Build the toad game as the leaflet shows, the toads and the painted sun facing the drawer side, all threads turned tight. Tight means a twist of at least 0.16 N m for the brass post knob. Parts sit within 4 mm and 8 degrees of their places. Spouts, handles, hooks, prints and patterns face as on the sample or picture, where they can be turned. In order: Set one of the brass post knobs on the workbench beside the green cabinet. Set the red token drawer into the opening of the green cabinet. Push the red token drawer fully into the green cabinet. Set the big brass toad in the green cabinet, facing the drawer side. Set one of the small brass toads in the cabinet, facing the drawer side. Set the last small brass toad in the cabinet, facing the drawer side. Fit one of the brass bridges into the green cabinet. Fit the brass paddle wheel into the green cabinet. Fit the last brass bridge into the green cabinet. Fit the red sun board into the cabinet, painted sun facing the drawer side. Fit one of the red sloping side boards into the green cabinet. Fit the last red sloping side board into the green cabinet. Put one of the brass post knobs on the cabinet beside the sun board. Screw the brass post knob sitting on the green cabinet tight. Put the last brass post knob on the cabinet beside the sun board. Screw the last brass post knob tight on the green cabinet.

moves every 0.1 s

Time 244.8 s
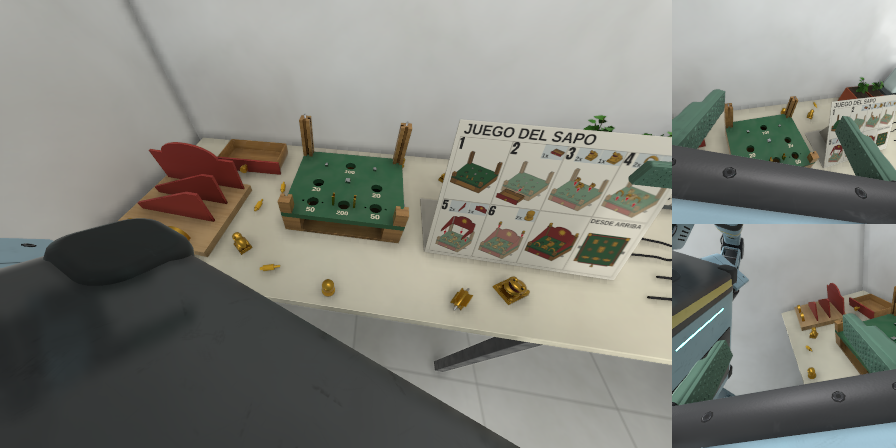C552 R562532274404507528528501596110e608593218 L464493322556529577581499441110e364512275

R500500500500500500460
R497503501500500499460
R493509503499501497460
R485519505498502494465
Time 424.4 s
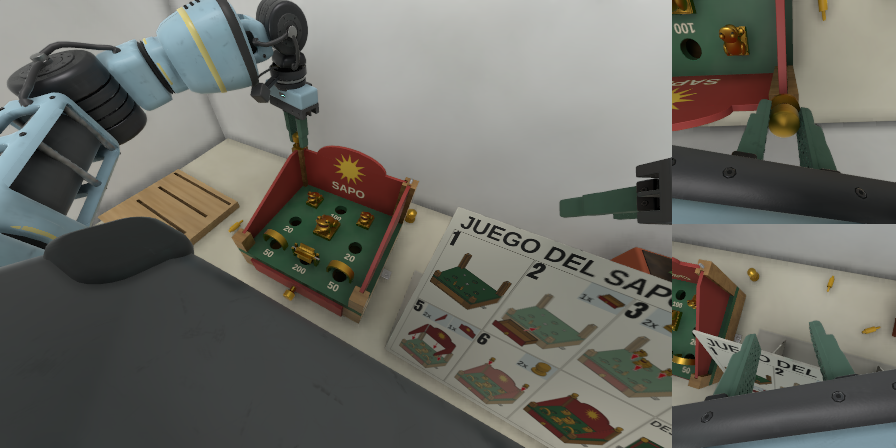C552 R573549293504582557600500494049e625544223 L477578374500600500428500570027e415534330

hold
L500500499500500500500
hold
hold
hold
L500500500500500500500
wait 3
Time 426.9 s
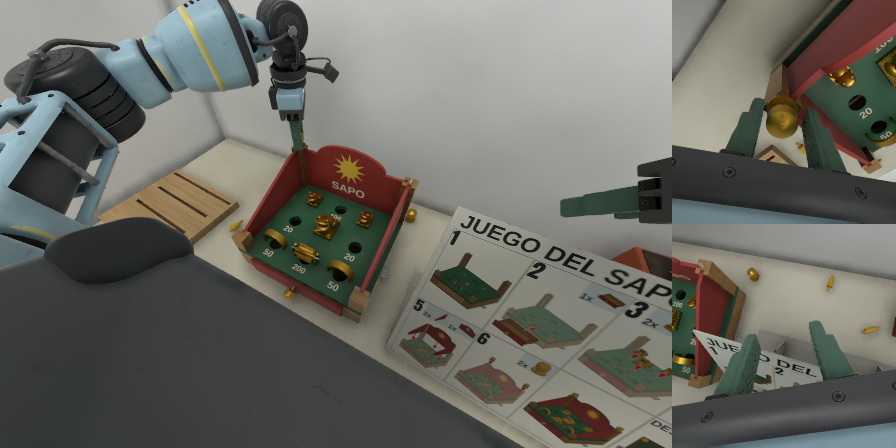C552 R573549292504582557600500494049e625544223 L477578374500600500514500401038e415533330

L500500500500447500500e500497500
L500500500500447500500
L500500500500447500500
L500500500500447500500
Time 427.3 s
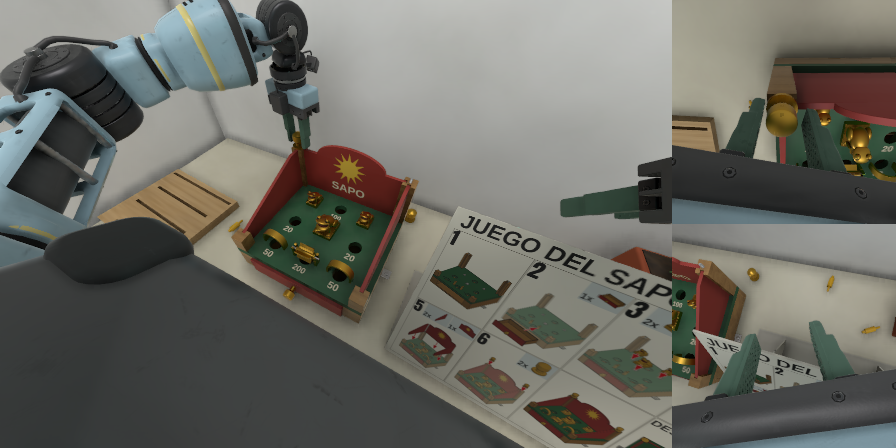C552 R573549292504582557600500494049e625544223 L477578374501600500581500441038e415533330

L500500500499447500500
L500500500499447500500e501496500
L500500500500447500500
L500500500500447500500
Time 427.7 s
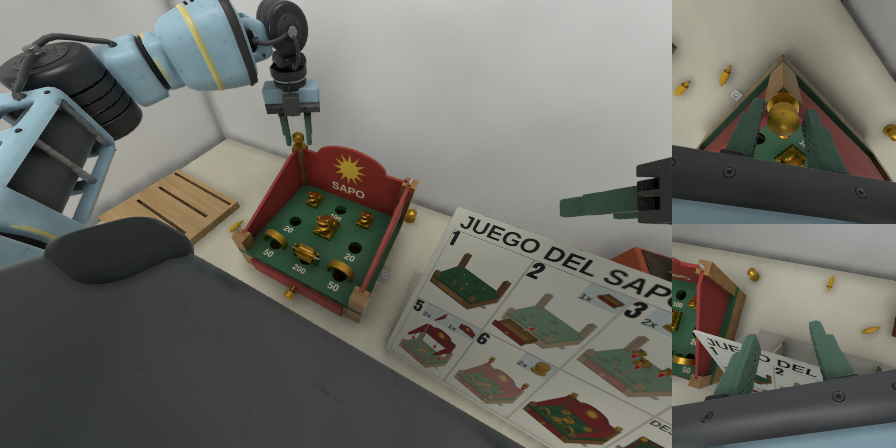C552 R573549293504582557600500494049e625544223 L477578374501600500599499516038e415532329

L500500500499447500500
L500500500499447500500
L500500500500447500500
L500500500500447500500e500497500
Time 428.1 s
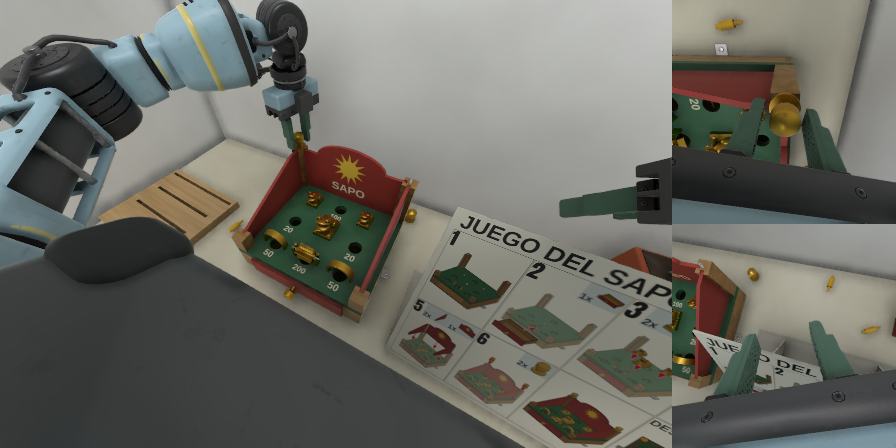C552 R573549293504582557600500494049e625544223 L477578374501600500557500582038e415532329

L500499500500447500500
L500500500499447500500
L500501500499450500500
L500500500500465500500
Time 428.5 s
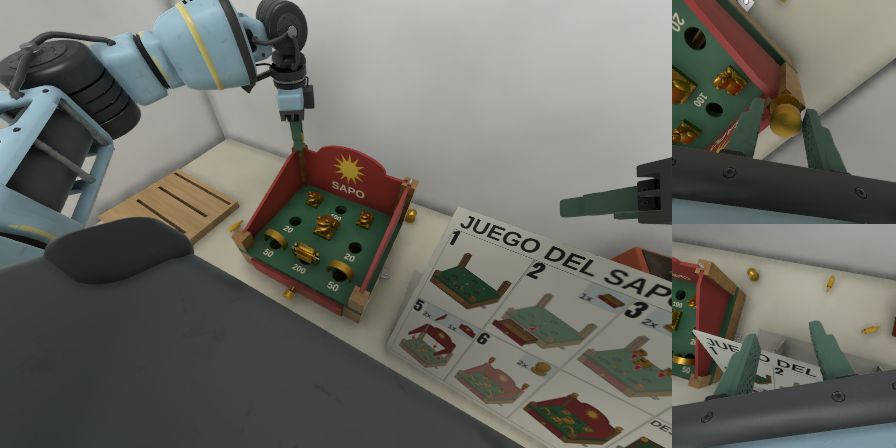C552 R573549293504582557600500494049e625544223 L477578374501600500486500599038e415532329

L500500500500481500486
L500500500500494500500
L500500500500506500500
L500500499500526500500e502497501
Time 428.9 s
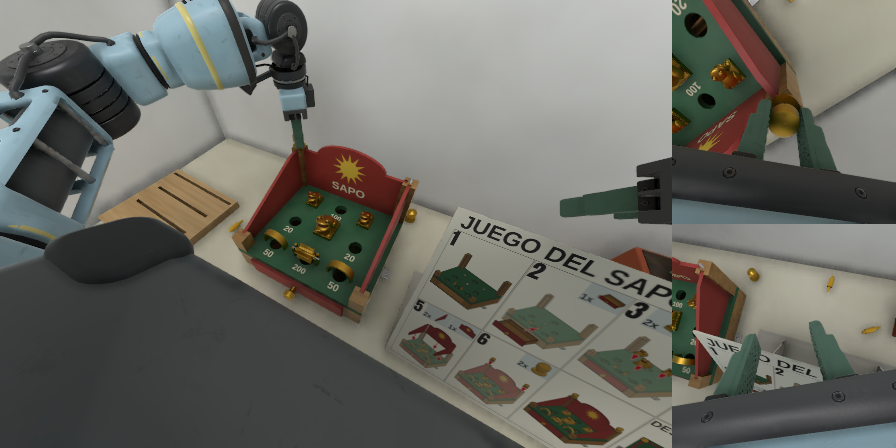C552 R573549293504582557600500494049e625544223 L477578374501600500485500599026e415532329

L500500499500544500500
L500500499500553501500
L500500499500555501500
L500500499500555500500
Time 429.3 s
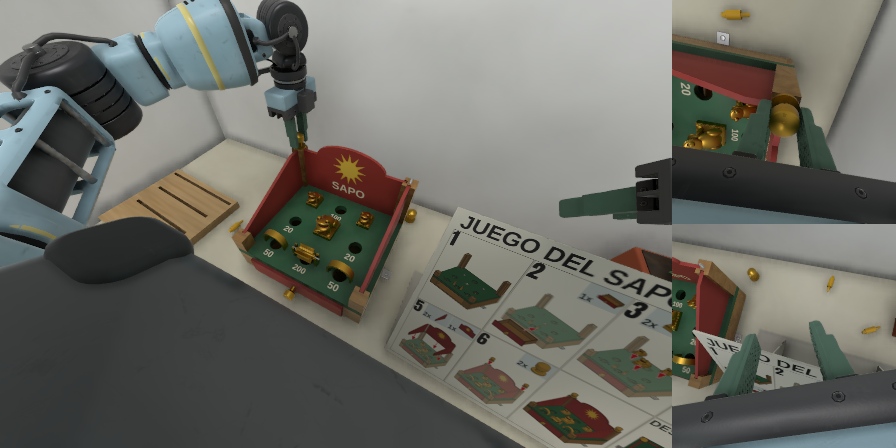C552 R573549293504582557600500494049e625544223 L477578374500600500550500587026e415532329

L500500499500554500500
L500500499500555500500e500499500
L501500499500555500500
L501500499500554500500
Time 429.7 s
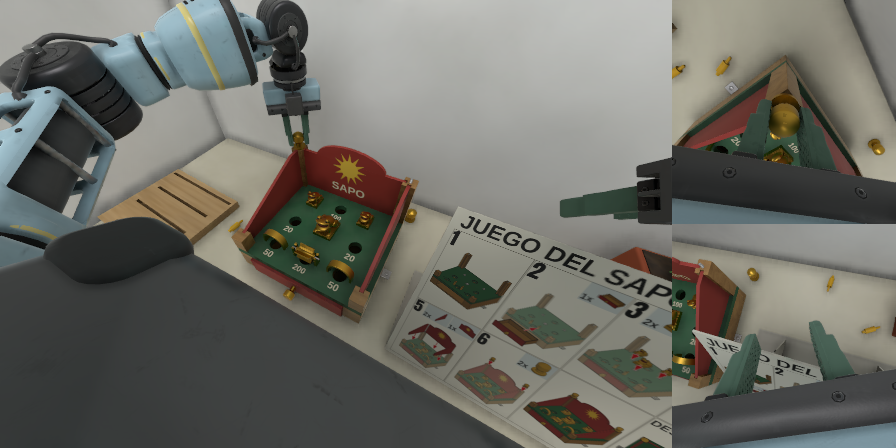C552 R573549292504582557600500494049e625544223 L477578374500600500599500513026e415532329

L501500499500554499500
L501500499500554499500
L501500499500555500500e499499499
L501500499500555499500
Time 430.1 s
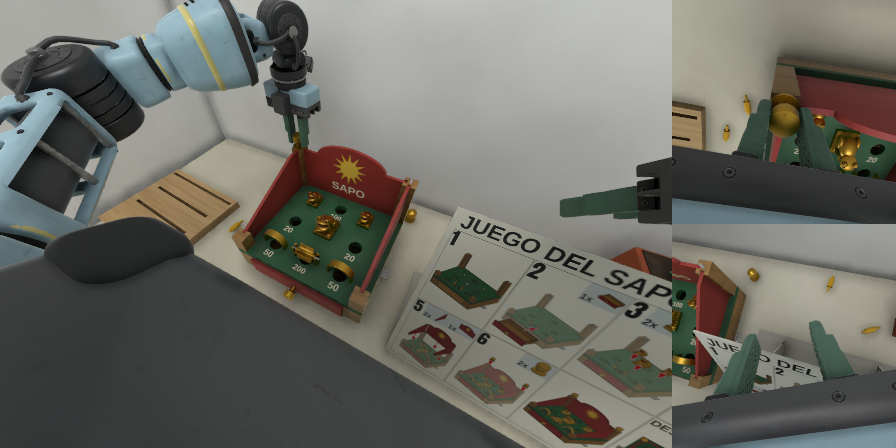C552 R573549293504582557600500494049e625544223 L477578374500600499578500437027e415533330

L500500500500486500500
L500500500500463500496
hold
hold
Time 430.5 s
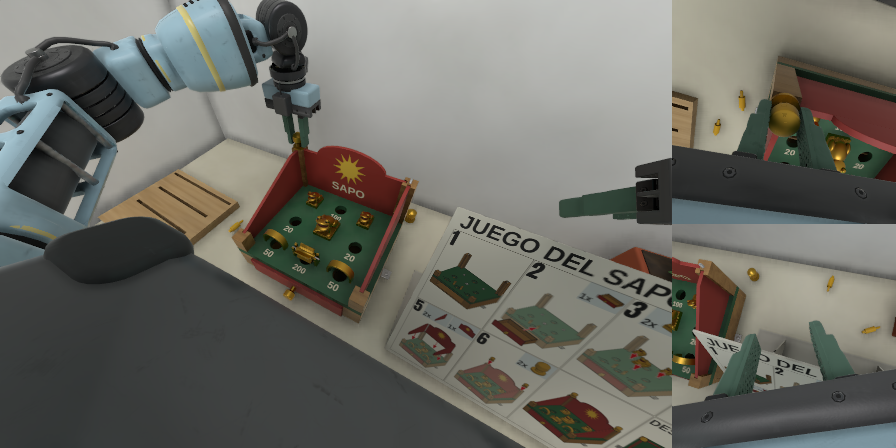C552 R573549293504582557600500494049e625544223 L477578374500600499590499456026e415533330

hold
L501500500500505500500
L501500500500511500500
L500500500500513500500
